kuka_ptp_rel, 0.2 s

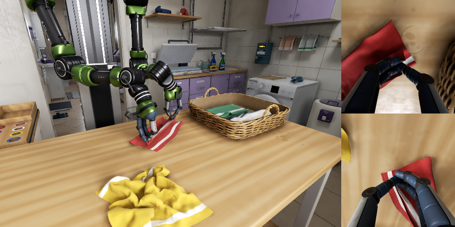R joints -33 16 78 -12 -55 -161, 550 67 925, 0 0 -100, -95 -31 0, 0, tips 0 -5 144, 12 2 147, -12 2 146. L joints -5 -9 107 -40 -96 -95, 406 267 928, 0 0 -100, 8 100 0, 0, tips 0 5 145, 12 -4 147, -12 -4 146. Torso joints 778. Base. Camera 1123 -159 1263, -81 46 -36, 50 87 0

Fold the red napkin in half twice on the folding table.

R: PTP_REL {A1 0.03, A2 0.55, A3 -1.34, A4 -0.11, A5 0.78, A6 0.18}
L: PTP_REL {A1 0.31, A2 0.45, A3 -1.02, A4 0.18, A5 0.35, A6 0.26}
L: GRIP(0.5)
